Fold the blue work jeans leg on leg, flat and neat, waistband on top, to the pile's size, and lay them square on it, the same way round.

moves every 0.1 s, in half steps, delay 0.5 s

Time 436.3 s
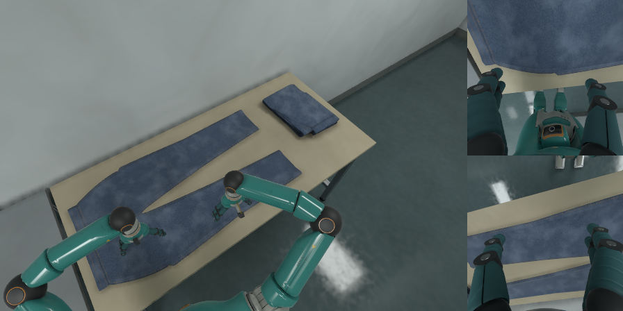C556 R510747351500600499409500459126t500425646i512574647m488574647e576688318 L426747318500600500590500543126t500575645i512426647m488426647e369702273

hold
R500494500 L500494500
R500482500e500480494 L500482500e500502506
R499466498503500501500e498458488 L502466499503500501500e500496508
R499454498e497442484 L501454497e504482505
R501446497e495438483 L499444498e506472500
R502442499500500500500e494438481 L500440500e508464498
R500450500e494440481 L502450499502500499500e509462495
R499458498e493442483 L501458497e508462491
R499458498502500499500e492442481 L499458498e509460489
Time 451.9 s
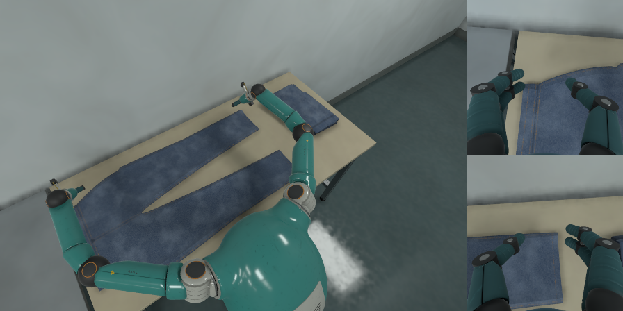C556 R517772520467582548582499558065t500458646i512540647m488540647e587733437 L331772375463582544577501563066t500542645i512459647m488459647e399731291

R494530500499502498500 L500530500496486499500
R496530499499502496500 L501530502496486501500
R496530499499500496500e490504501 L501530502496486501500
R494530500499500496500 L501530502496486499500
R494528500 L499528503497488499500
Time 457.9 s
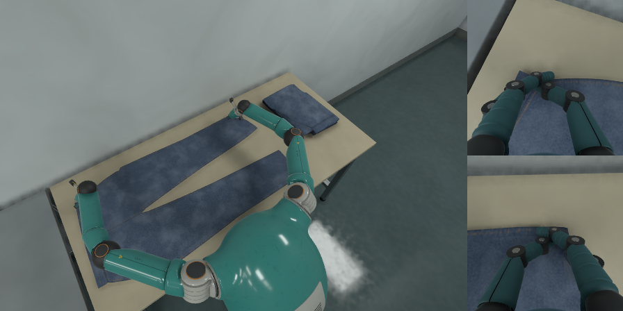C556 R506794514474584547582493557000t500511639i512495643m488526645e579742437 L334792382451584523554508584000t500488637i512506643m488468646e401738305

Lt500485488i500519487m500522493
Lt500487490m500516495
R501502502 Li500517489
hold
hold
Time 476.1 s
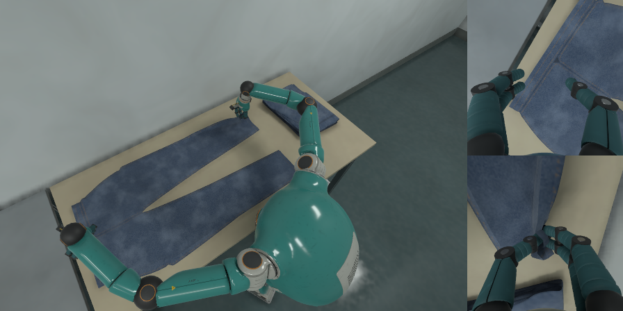C556 R521779504488598517444480580000t500491645i512505647m488505647e599726472 L365765322469594515543499590065t500542645i512460647m488459647e446724275

R511486482506500506500
R509490487506500505500
R505494490
R503498495
hold
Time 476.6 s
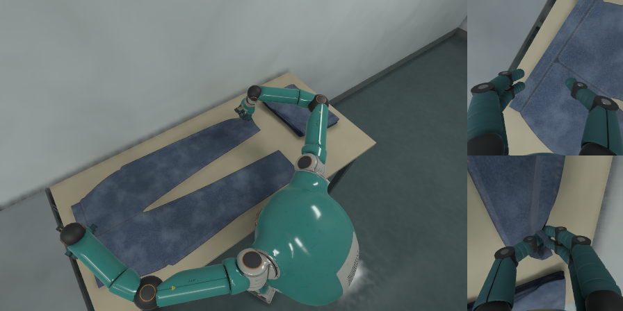C556 R524774498483595525446469578000t500491645i512505647m488505647e609719469 L365765322469594515543499590065t500542645i512460647m488459647e446724275

hold
hold
hold
hold
hold
hold
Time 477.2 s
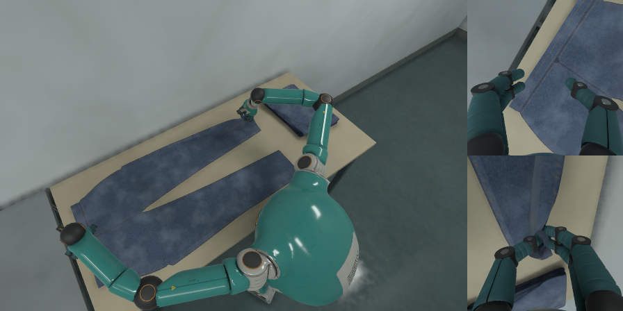C556 R525773496481594528447466578000t500491645i512505647m488505647e611717468 L365765322469594515543499590065t500542645i512460647m488459647e446724275

hold
R498498501501498502500 B500501499
B500502498
R498500501 B500502497
R496500501 B500503497
R495500504499498498500 B501504496
R493498504 B501505495
R491500505500498500500 B501506494
R493500504500496500500 B500506493
R491500505 B500507492
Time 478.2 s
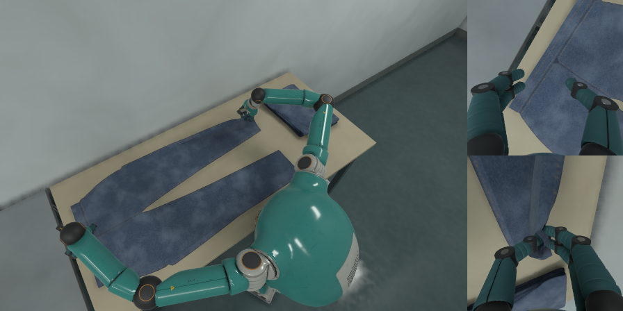C556 R526773496480594528447466577000t500491645i512505647m488505647e612717467 L365765323469594515544499590065t500542645i512460647m488459647e445724275

R492500507500496500500 B501508492
R490500507 B501509491
R485500507500496500500 B501509490
R488500508501494502500 B501510489
R488500510 B501510488
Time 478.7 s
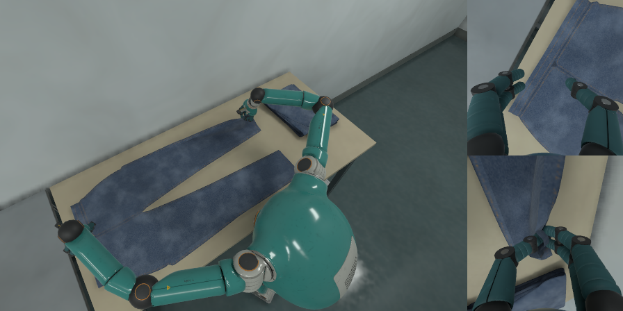C556 R525773496481594528446466577000t500491645i512505647m488505647e611719464 L363765325470594516546499589065t500542645i512460647m488459647e442724275

R486500509500496500500 B501511488
R484500509500494500500 B501512488
R484498509502494499500 B502513487
R482498510502494499500 B502513486
R483500512500494500500 B501513485
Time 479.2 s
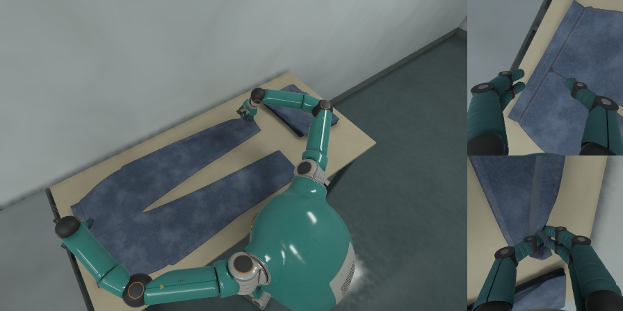C556 R525773496480594528447466577000t500491645i512505647m488505647e610721460 L359765330470594517549499587065t500542645i512460647m488459647e436724277

R483502512500494500500e481504506 B501514484
R482500510500494500500e479504507 B502515484
R480498510500494500500e481508506 B502515484
R479502513500494500500e481510506 B502515484
R481500514500494500500 B502515483
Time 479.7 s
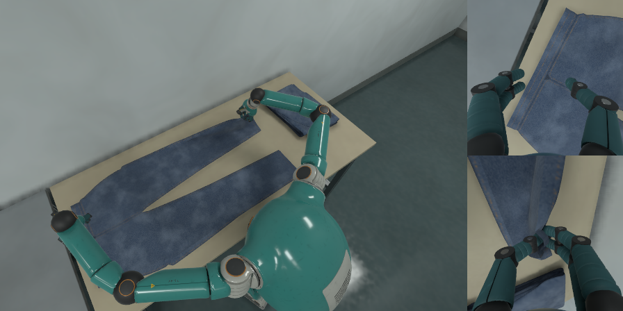C556 R525773496480594528446466577000t500491645i512505647m488505647e608724455 L355765336471594519554499584065t500542645i512460647m488459647e429724279

R481498512500492500500 B501516483
R479500513500492500500 B501516482
R477498513501492502500 B502517482
R479500513500492500500 B502517482
R479502513502494499500 B502517482
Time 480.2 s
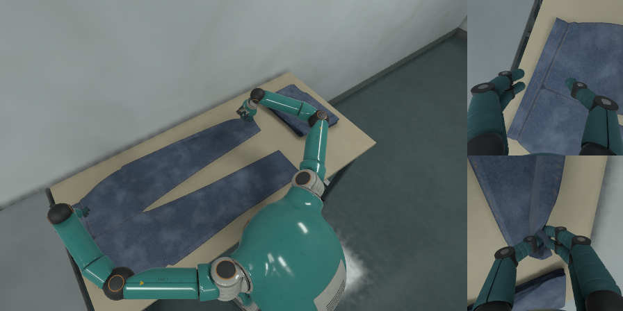C556 R525773496481594528446466577000t500491645i512505647m488505647e605726448 L350764344473594521559499581065t500542645i512460647m488459647e421724282

R479500513502494499500 B502517481
R477498513500492500500 B502517481
R477500513500492500500 B502517481
R479502515500492500500 B502517482
R479500515500492500500 B502517482
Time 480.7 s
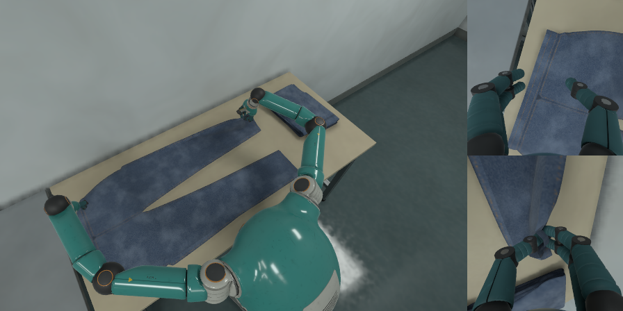C556 R524773495480594528446466577000t500491645i512505647m488505647e601728441 L346765352474594523565499576065t500542645i512460647m488459647e412724285

R477500513500494500500 B502517481
R477500513500494500500 B502518481
R477500513501492502500 B502517482
R479498513503492501500 B502517482
R479500513500492500500 B502517482
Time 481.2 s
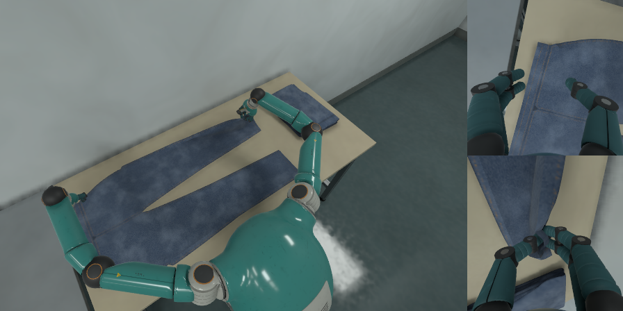C556 R524773495480594528446466577000t500491645i512505647m488505647e595730434 L342765361476594524570499572065t500542645i512460647m488459647e403724290

R479500513500494500500 B502517482
R478500511500494500500 B502516482
R481500512500492500500 B501516482
R481500514500492500500 B501515483
R481500512502494499500 B502515484
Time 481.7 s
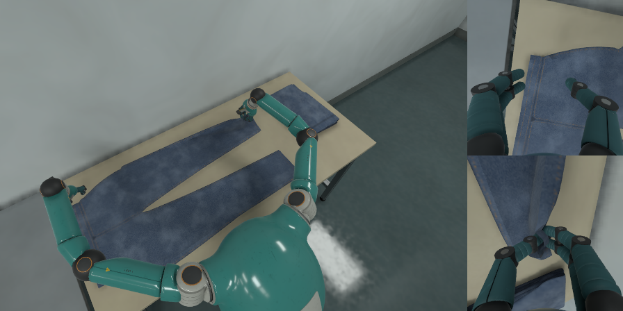C556 R524773495480594528446466577000t500491645i512505647m488505647e589732427 L338765370478594526575499566065t500542645i512460647m488459647e394724295

R481500512502494499500 B502515485
R481502512500494500500 B502514485
R482500510500494500500 B501513485
R484500509500494500500 B501513485
R484500509500494500500 B501513486
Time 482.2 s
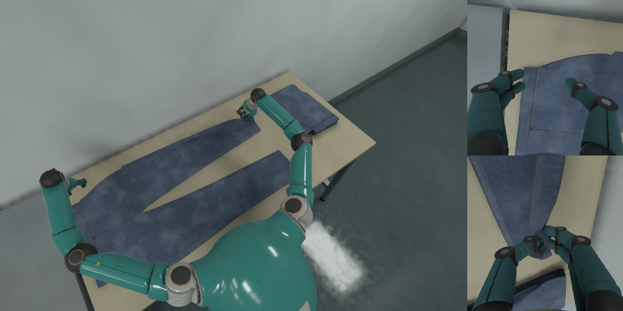C556 R524773495480594528446466577000t500491645i512505647m488505647e582732421 L336764379479594527579499561065t500542645i512460647m488459647e387724300

R484500509500496500500 B501513487
R484502509500496500500 B501512487
R486500509500496500500 B502511488
R488500508500496500500 B502510489
R488500508500496500500 B501509490
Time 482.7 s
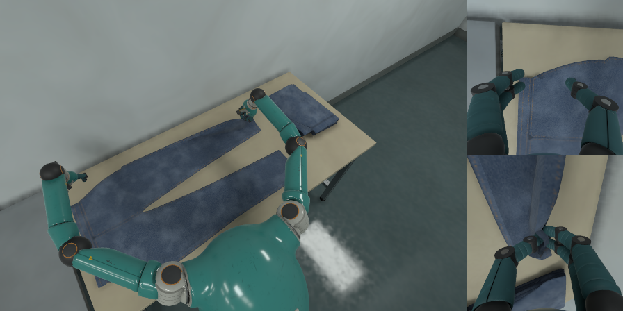C556 R524773495480594528446466577000t500491645i512505647m488505647e575732417 L335764386481594528582499557065t500542645i512460647m488459647e381724305

R488500508500496500500 B501509490
R492498507502496499500 B501509491
R492500507502496499500 B500508492
R491502505500496500500 B500507492
R493500504 B501506493
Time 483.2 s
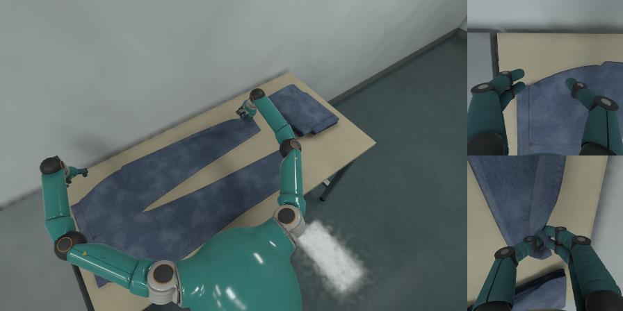C556 R523773495480594528446466577000t500491645i512505647m488505647e569732413 L333765392482594529584499554065t500542645i512460647m488459647e376724309

R495500504 B501505494
R493500504500498500500 B500504495
R497500503 B500504496
R498498501500498500500 B500503497
R496500501
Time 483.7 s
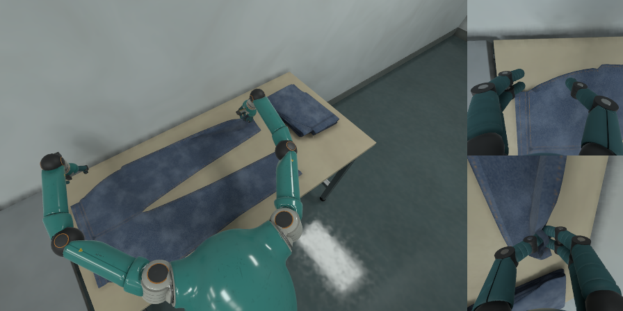C556 R524773495480594528446466577000t500491645i512505647m488505647e564731410 L333764396483594530586499551065t500542645i512460647m488459647e373724312

B501501499
hold
hold
hold
hold
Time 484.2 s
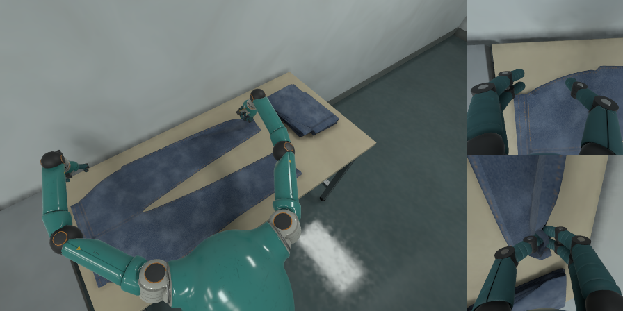C556 R523773495480594528446466577000t500491645i512505647m488505647e562730409 L332765398483594530587499550065t500542645i512460647m488459647e372724313

hold
hold
hold
L501504497498504501500t500495500i500505500m500505500
L501508496496510501500
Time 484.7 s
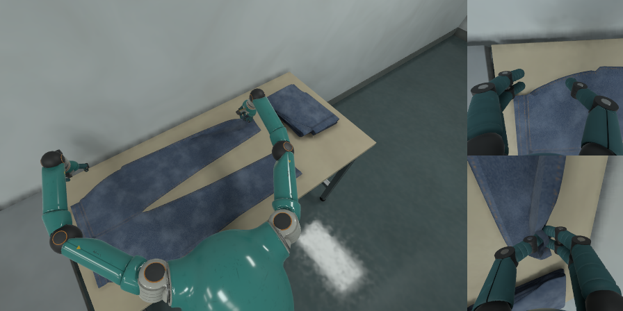C556 R523773495480594528446466577000t500491645i512505647m488505647e562730410 L332765398483594530587499550065t500542645i512460647m488459647e371724314

L500512492494518500500t500495500i500505500
L501516491492524500500t500495500i500505500m500505500
L503520489492528500500t500495500i500505500m500505500
L503522489489530499500i500503499m500503499
L502522487489530499500t500487497i500510498m500510498
L502522487490532501500t500496499i500504499m500504499
L502522485490532501500t500501500i500500501m500500501
